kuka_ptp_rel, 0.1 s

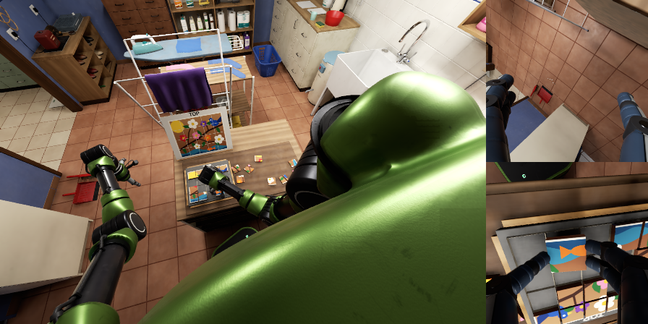R joints -20 -2 87 -21 -105 -49, 415 -117 69, 8 18 -98, 38 90 20, 43, tips 0 -30 145, 12 30 146, -12 30 146. L joints 0 37 56 0 -104 0, 727 221 214, 48 0 -88, -88 0 -48, 126, tips 0 75 145, 12 -74 147, -12 -74 147. Torso joints 830. Base. Head -37 61. Camera 87 -39 987, 38 -29 -88, -60 -80 0

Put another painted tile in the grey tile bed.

R: PTP_REL {A1 0.08, A2 0.40, A3 -1.18, A4 0.17, A5 0.34, A6 0.31}
R: GRIP(28.4)
